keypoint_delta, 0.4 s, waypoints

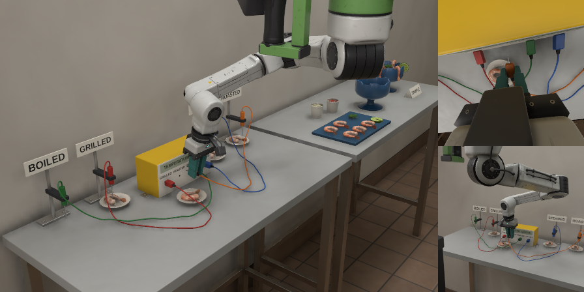R -77 685 1410, -19 97 17, 65 0 76, 17. Base. Camera 759, 0 39 92, 100 1 0

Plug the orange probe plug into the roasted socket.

R485522502509500513487500488 B500500500
